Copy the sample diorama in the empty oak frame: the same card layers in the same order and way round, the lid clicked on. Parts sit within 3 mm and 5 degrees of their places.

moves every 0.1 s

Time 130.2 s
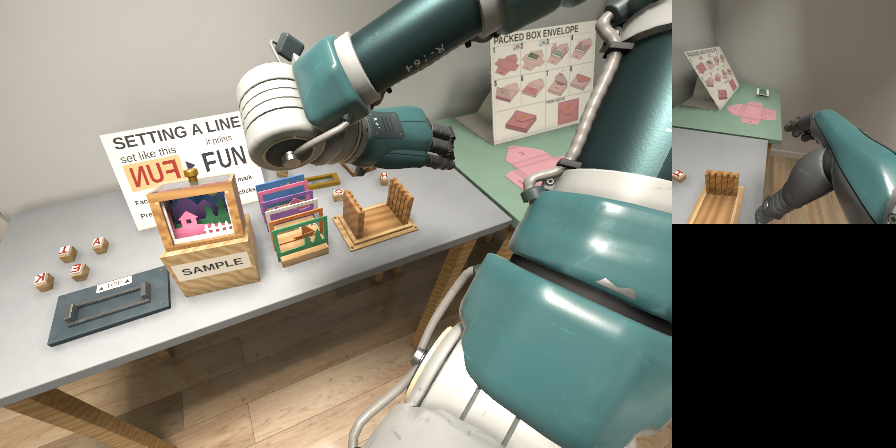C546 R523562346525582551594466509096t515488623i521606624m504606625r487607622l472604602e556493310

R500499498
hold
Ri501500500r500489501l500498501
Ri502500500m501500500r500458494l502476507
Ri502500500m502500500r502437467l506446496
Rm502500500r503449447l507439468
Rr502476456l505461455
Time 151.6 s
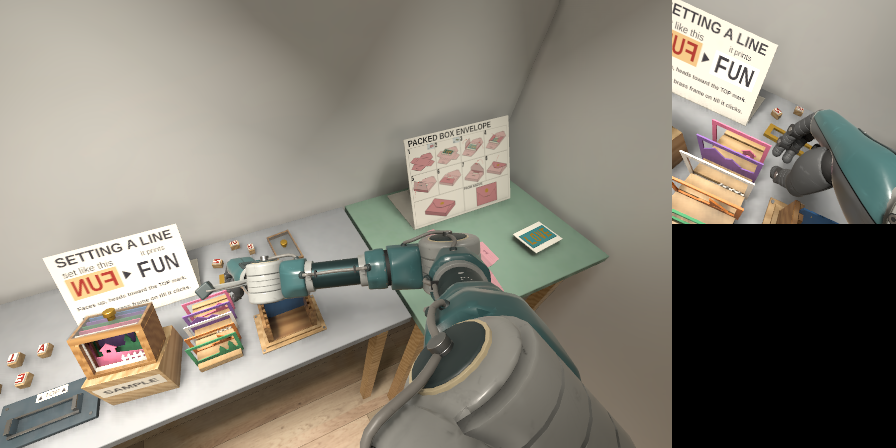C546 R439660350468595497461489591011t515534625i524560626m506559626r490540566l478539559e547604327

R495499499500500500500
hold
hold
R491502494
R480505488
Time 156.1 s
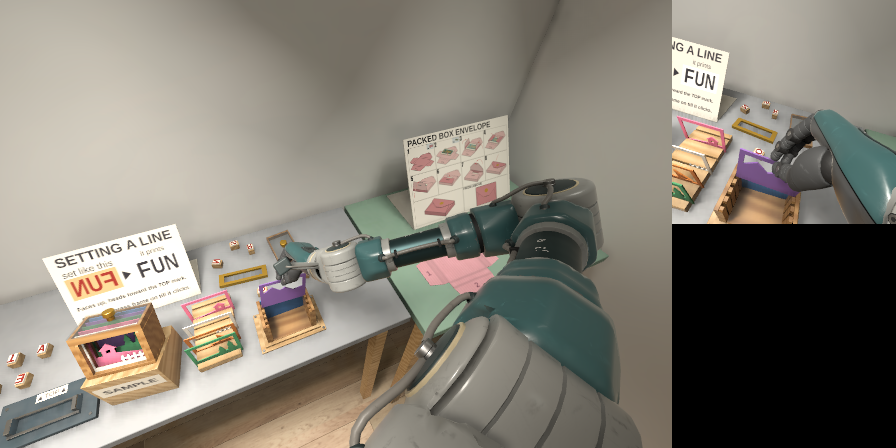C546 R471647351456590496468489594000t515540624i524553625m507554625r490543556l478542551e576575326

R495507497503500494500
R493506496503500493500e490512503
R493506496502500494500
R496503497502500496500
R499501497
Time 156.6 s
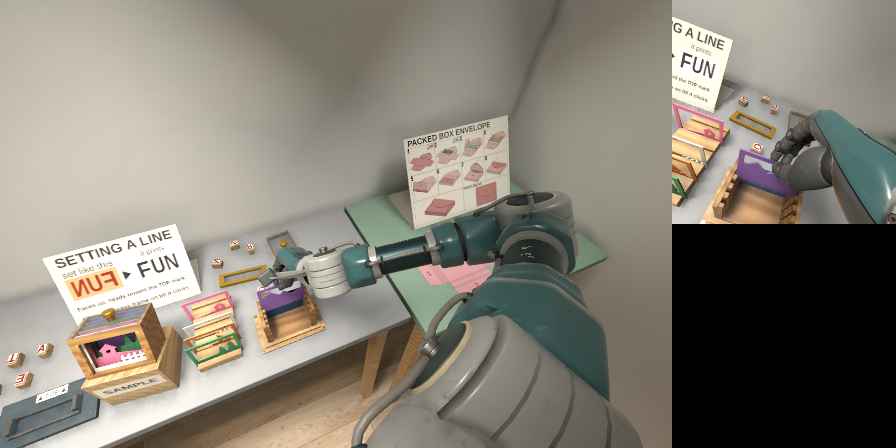C546 R469651351465594499467488594000t515540624i524553625m507554625r490543556l478542551e573582326

hold
hold
R500510498
R499521498t501507498i499497499
R499525497501500501500t500502500i500499500m500499500
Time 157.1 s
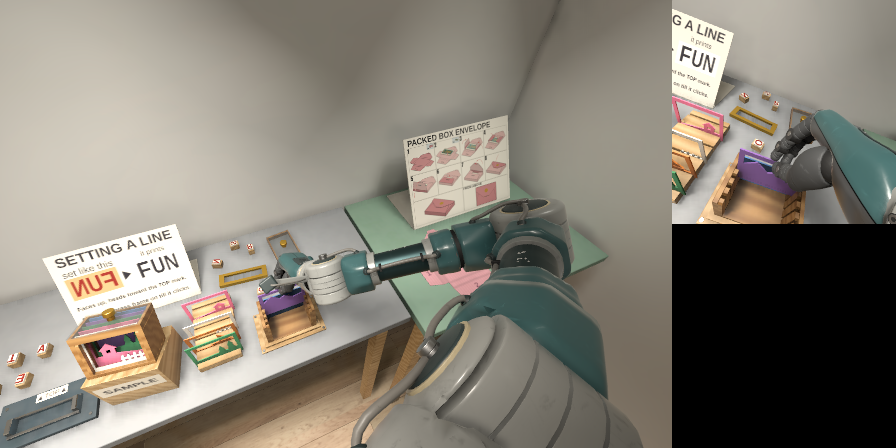C546 R468656350465594499467488594000t515540624i524553626m507554625r490543556l478542551e572585326

R499521498t500499500i500501500m500501500
R500517498t500499500i500501500m500502500
R500512499t500498500i500502500m500502500
R500507498t500498500i500503500m500503500
Rt500498500
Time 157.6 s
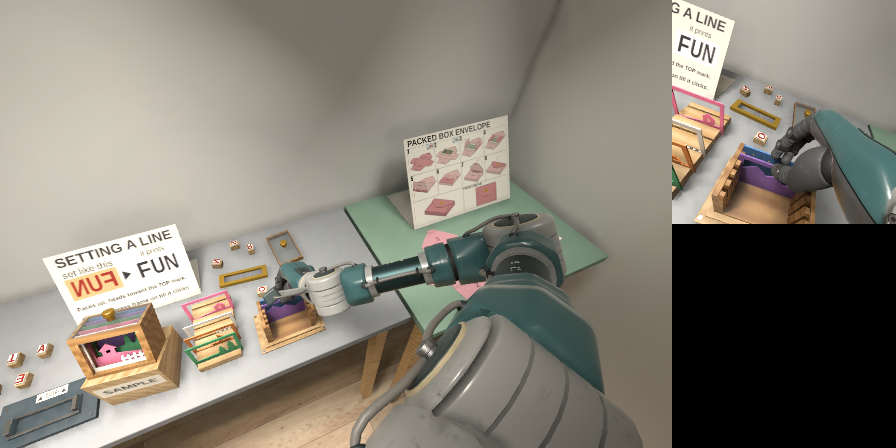C546 R468663350464593500467487594004t515537625i524556626m507556625r490543556l478542551e571590324

Ri500503500r500499502l500499501
hold
R500498499t500498500i500502500m500502500
R497489496m500503500r500500501l501500501
R491481491500500499500i500501500m500502500r500500501l501500501
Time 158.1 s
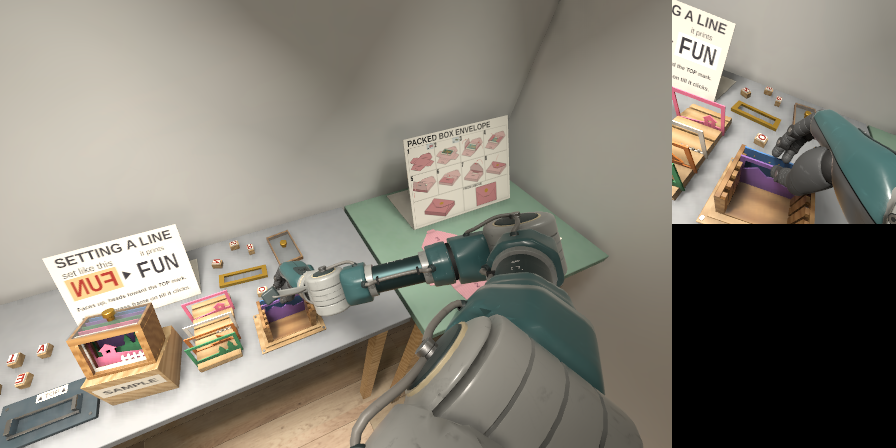C546 R468660349464593500467487594009t515535625i524559626m507559625r490542558l478541552e571590324

R478485479500499498500r500500502l500500503
R465496468500497497500l500499503
R459503461500496497500r500497504e467536497
R460503462500497497500r500498504l500500502e465533496
R468502469500498497500l501498503e470526496
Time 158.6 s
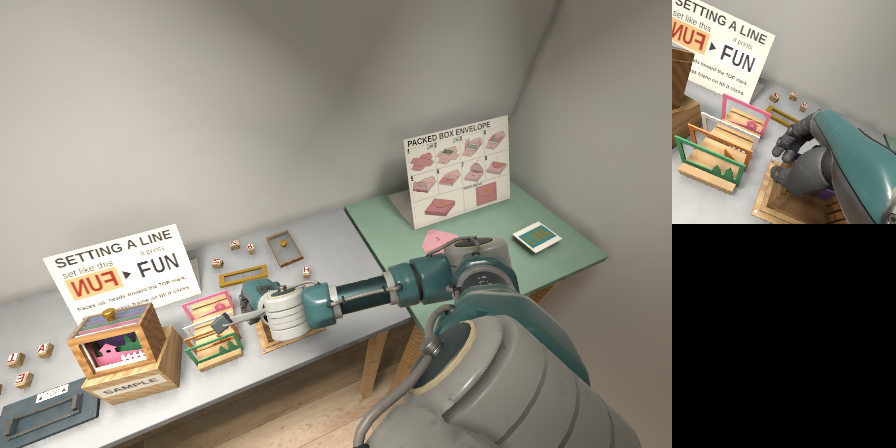C546 R450659334469595499463489592010t515535625i524559626m507560625r490540563l478540556e558603323

R477502477500498498500r500500502e478518496
R488501488r500500502l501499503
Rr500500502
Rr500500502
hold
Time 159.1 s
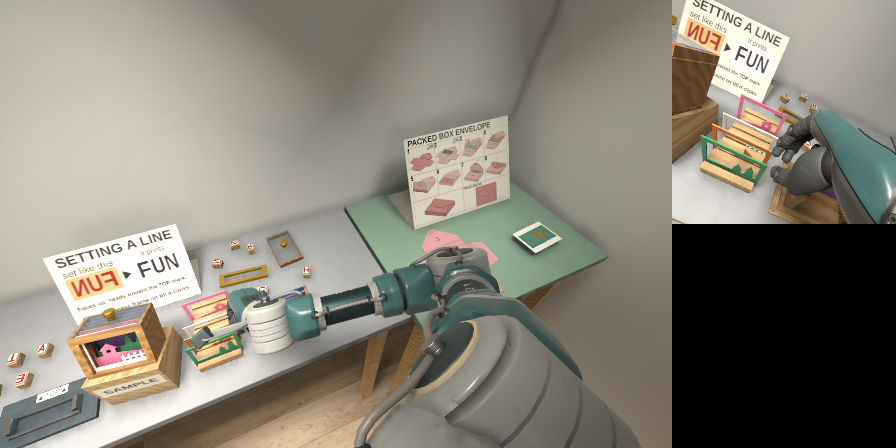C546 R446660330470595498461490592010t515535625i524559626m507560625r490540566l479539559e552608322

R498500497
R490502494
R480504490
R471507487
R469509486499500499500t500504500i499496500m500497500
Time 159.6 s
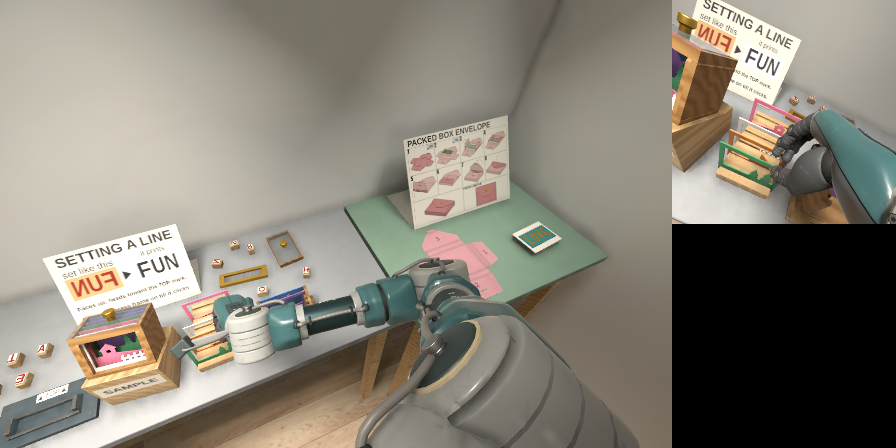C546 R437662326470595498461490592010t515535625i524559626m507560625r490540566l479539559e545613320

R476511489t500506500i499494500m500495500
R485511494i500494500
R492511496t500506500i500494500m500495500
R496510497m500495500
R498507498t500505498i499497498m499498499
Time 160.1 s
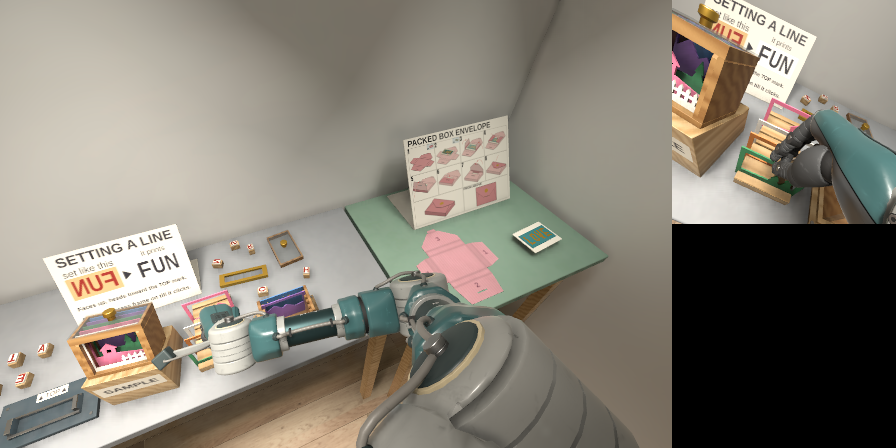C546 R431667324470595497461490592000t515540626i524552626m507554626r490540566l479539559e537618317

Rt501510497i499496498m499497498r500500497l501501498
R500504498t501512496i499496498
Rt501511496i499498499r500500497l501500497
R501502498i499498499r500500497l501500498e501497503
R501492498
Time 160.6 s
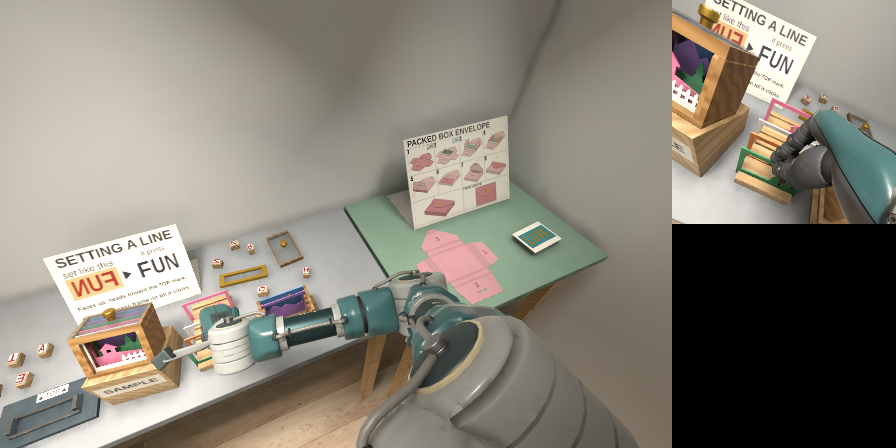C546 R431667324470595497461491592000t515540625i523551626m506553625r490540562l479539556e536618317

R501478498r500500497l500500498
R500464499t501511497i500497499m500496499l500500498
R501456499t502509498m500497499r500501497l500500498
R503454500l500501498e499486515
R506456502t502508498i499498499r500501498l500501498e502483516
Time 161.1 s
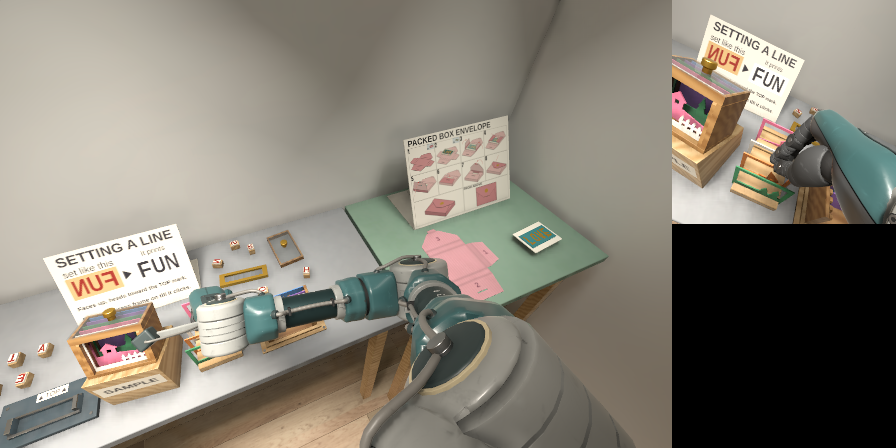C546 R432648324470595497461491592000t514543625i524549625m506552625r490540558l479540553e536613322

R518464509500499501500t502507498i499499499r500502499l500501499
R531474517499500502500r500501501l500500501
R542486523499500502500
R546495525499500502500t501504499i501500500m500499500r500500503l501499502
R547500526499500502500r500499503l501499503e556455504
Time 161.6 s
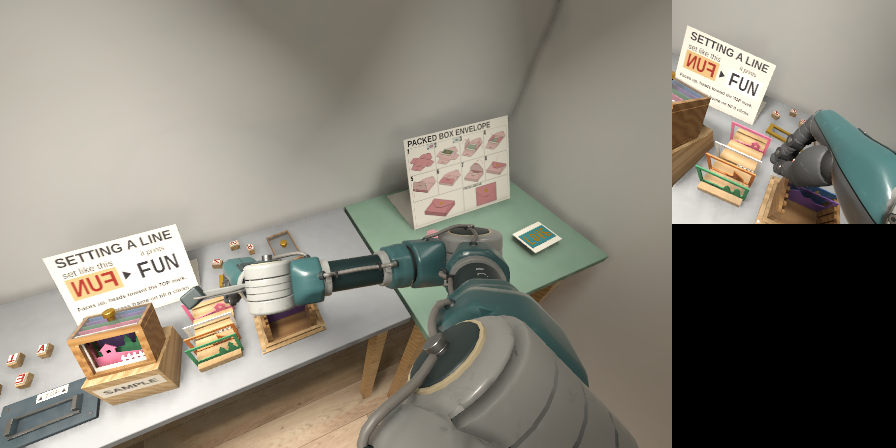C546 R450639335467594496461491592000t514542625i524549625m506552625r490541560l479540554e554600327

R546501526499500502500r500499503e552448503
R543502524499500502500t501503499r500499502l500500502
R539504521r500500502l500500502
R532504517r500500502
R523503513
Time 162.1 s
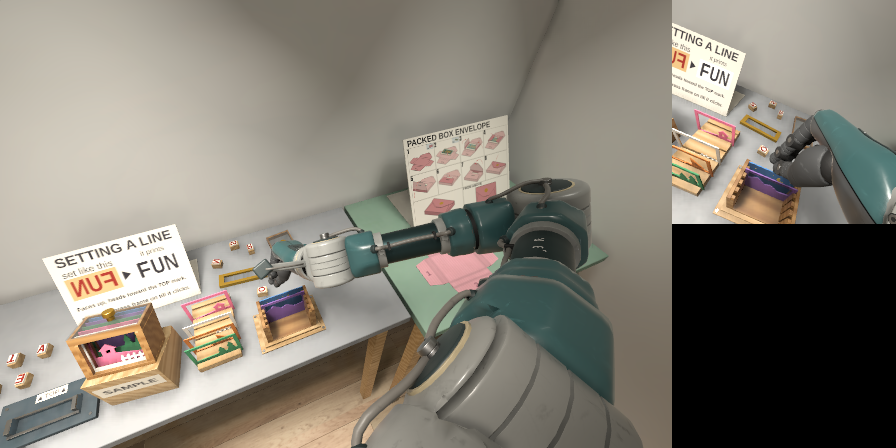C546 R469640346465594495461491592000t514542625i524549625m506552625r490541564l479539558e574576327

R512502507t501504499
hold
hold
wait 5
Ri499500500
R499500497i500503501
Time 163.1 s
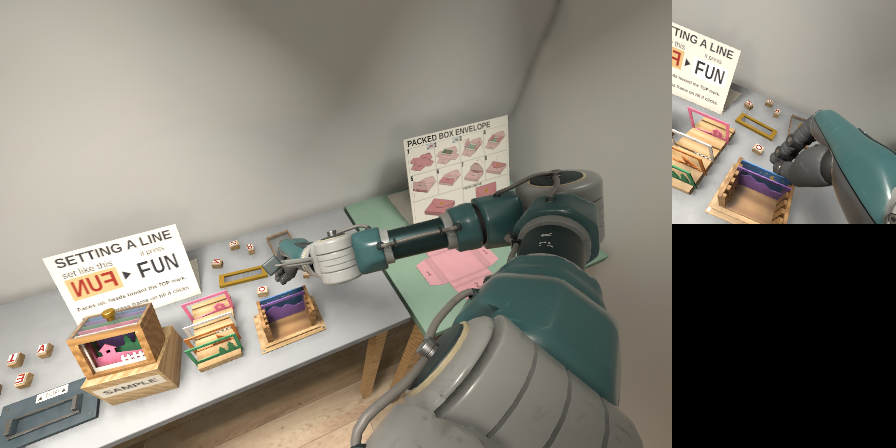C546 R471641348465594495461491592000t514542625i524549625m506552625r490540564l479539558e576572327

R493505493t501500499i500504501m500501500r500500501l500500501
R486510488501500500500t501495500i500507500m500505500
R477516483501500499500t501491500i500509500m500508500r500500502l500500502
R471520479502500498500i500510500
R467523476502500498500t500495500i500506500
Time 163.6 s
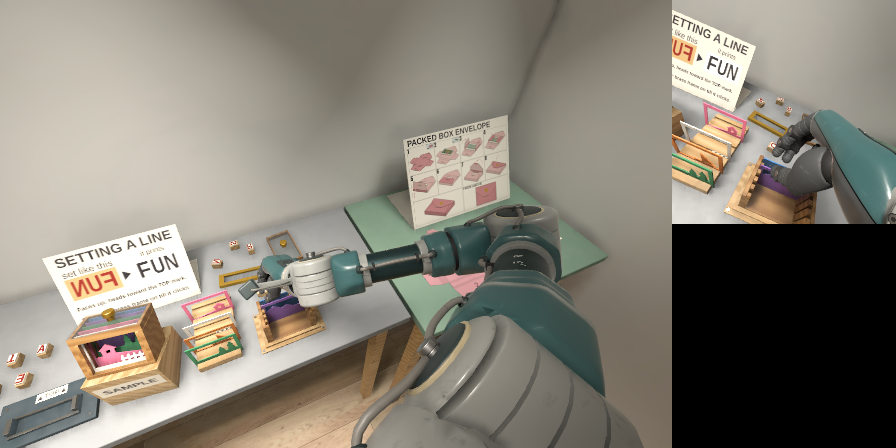C546 R461648341467594496461490592011t515534625i524560626m506560625r490540566l479539560e570588326

R467524475502500498500
R469523476t500499500i500500499e469539491
R472521478501500498500e471532492
R478516482e477523493
R484511487501500499500
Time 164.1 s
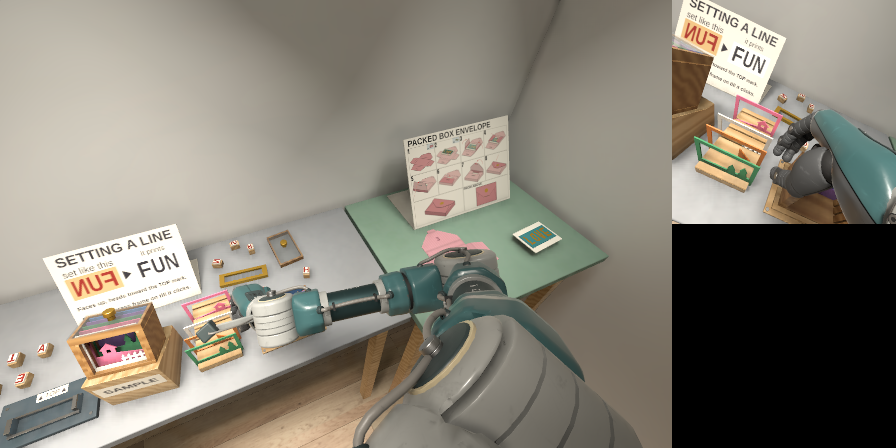C546 R447659331470595498461490592013t515533625i524561625m506561626r490540566l479539560e555607321

R492505493
hold
hold
hold
hold
R490502494
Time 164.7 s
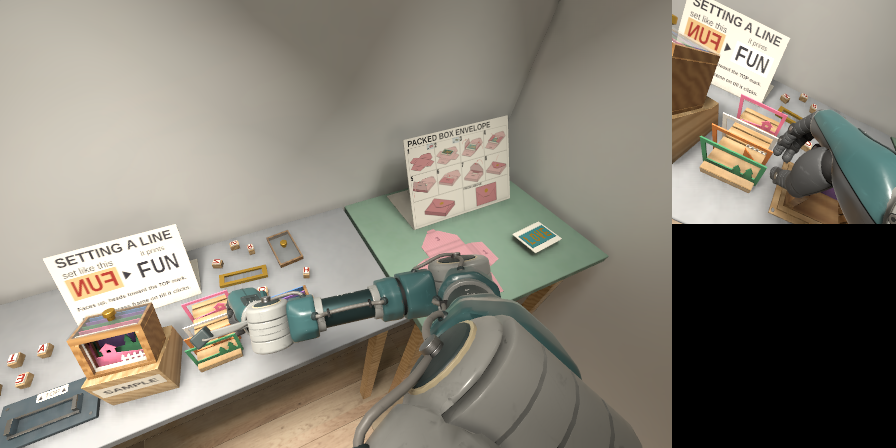C546 R446660330470595498461490592013t515533625i524561625m506561626r490540566l479539560e552610320

R479505490
R470508486499501500500
R469509486
R476510488
R485511492
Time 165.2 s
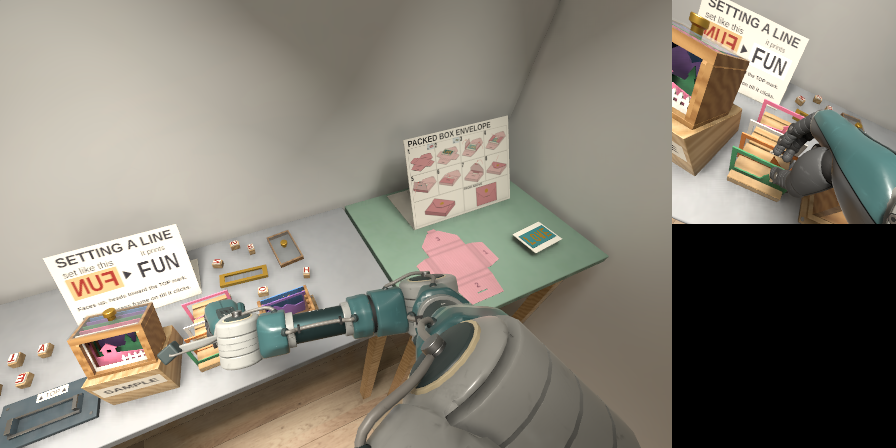C546 R434664325470595497462491592013t515533625i524561625m506561626r490540566l479539560e540618316

R492511496e491504498
R496510498
R498506499
hold
hold
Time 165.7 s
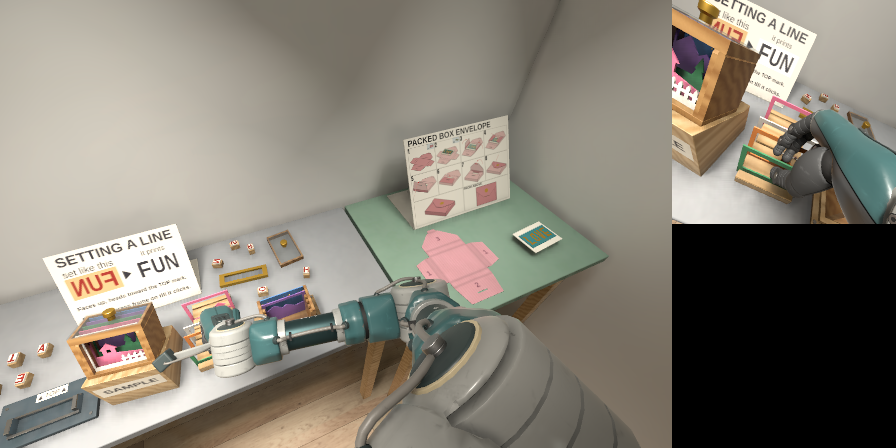C546 R431668324470595498462490592013t515533625i524561625m506561626r490540566l479539560e537620315

Rt500504500i500498500m500497500
Rt500506500i500496500m500495500
Ri500496500m500494500
Rt500506500i500496500m500494500
Rt500505499i500496500m500494499
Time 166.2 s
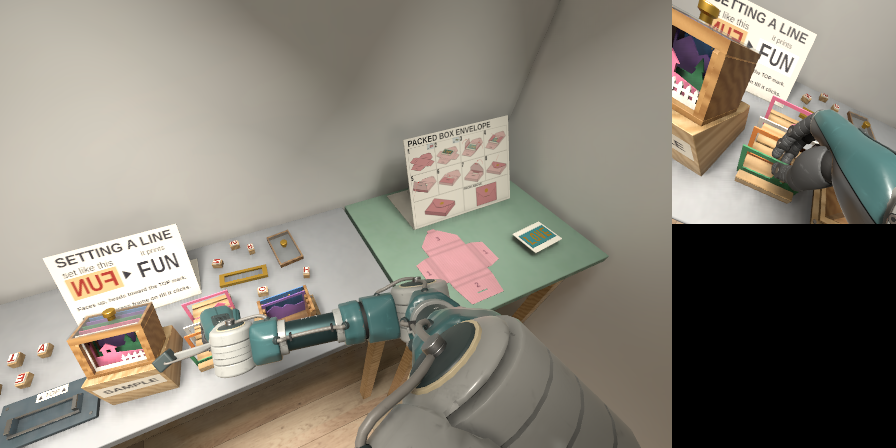C546 R431668324470595497462490592001t515539625i524556625m506554626r490540566l479539560e537620315

Rt500503499i500496500m500498499
Rt500501499i500495500m500499499
Rt500504499i500499500m500497499
Rt500509497i499499499m499495498r500500498l500500498
Rt501512497i499498499m499495498r500500497l501500497
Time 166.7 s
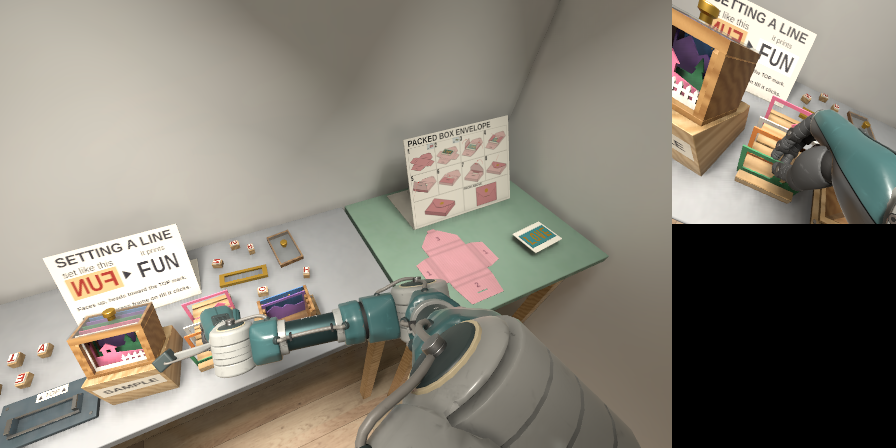C546 R431668324470595497462490592000t515540624i524554625m506553626r490541565l479539559e537620315

Ri499497499
Rt501510497i499497498m500495497r500500497l501501497
Rt501509497i499496498m500494497r500500497
Rl500500498
Rr499500497l500500498
R500498499
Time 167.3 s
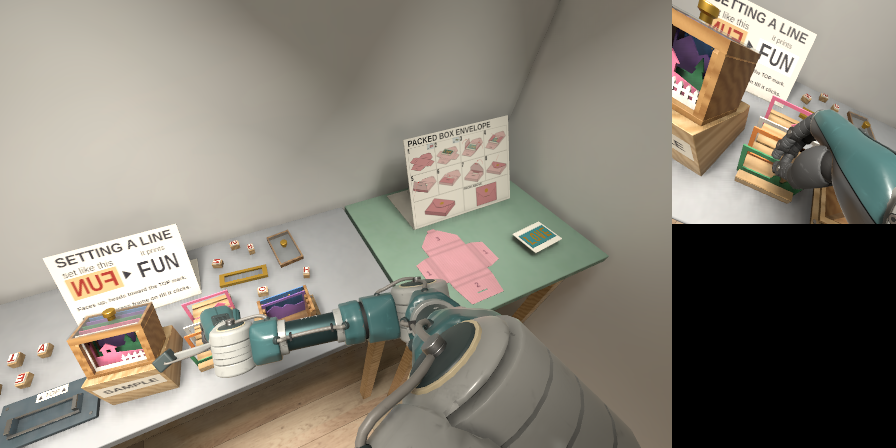C546 R431668324470595497462490592000t515541625i523554625m506554626r490540560l479540555e537620315

R500487499r500501497l500500498
R500474499
R500463499r500501498l500501498
R501457499e497488513
R502454500e497486515
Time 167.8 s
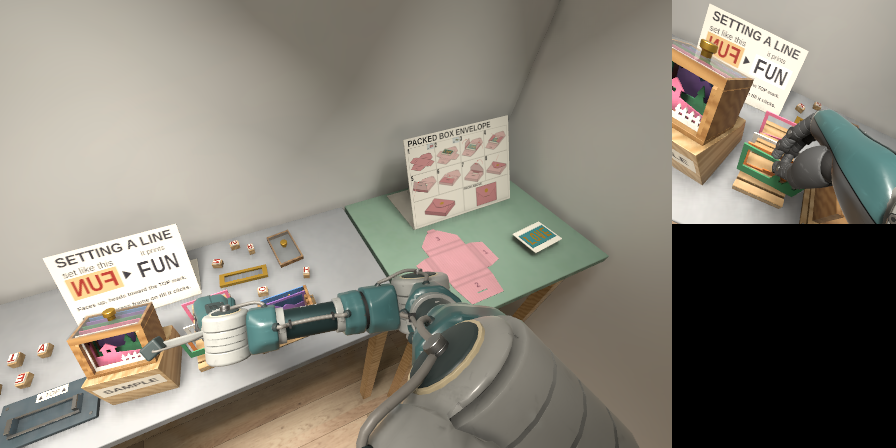C546 R431655324470595498462490592000t515541625i523555625m506553626r490541557l478541552e537617318

R506457502r500501499l500501499e501485514
R518465509
R531474517499500501500
R541486523499500502500
R546495526499499503500
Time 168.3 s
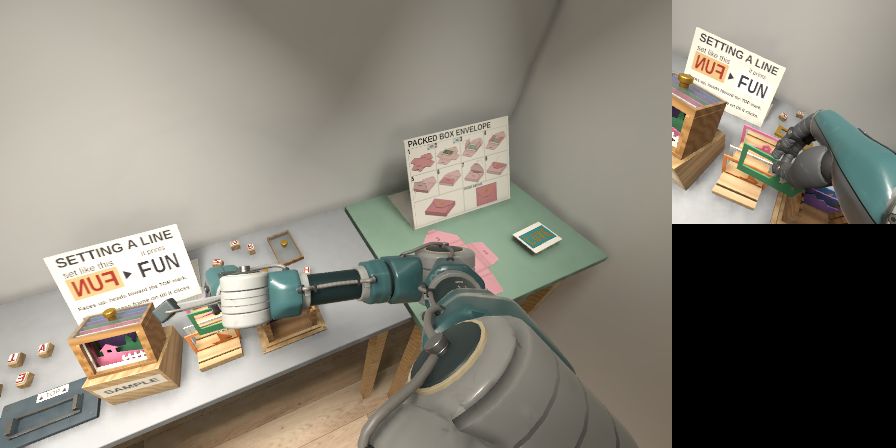C546 R443639331468595497462490592000t515541625i523555625m506553626r490542556l478542551e549606325

R547500527499499503500e558454506
R546501527499500502500e553447505
R543502525499500501500
R539503522
R532504517
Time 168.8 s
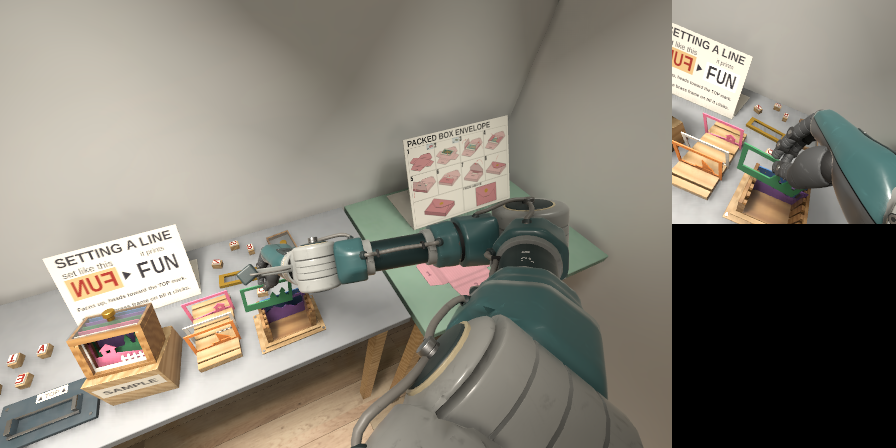C546 R465640344465594495462491592000t515541625i523555625m506553626r490542556l478542551e573582326

R523503512
R513502506
hold
R500500499
hold
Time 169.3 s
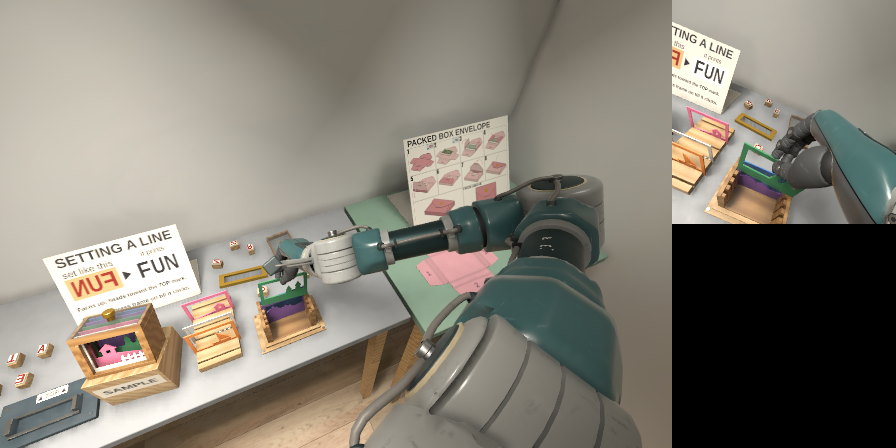C546 R471641348466594495461491592000t515541625i523555625m506553626r490542556l478542551e577574326

hold
hold
R500504499499497503500
R501508498498495505500
R502511498499496503500
R501511498
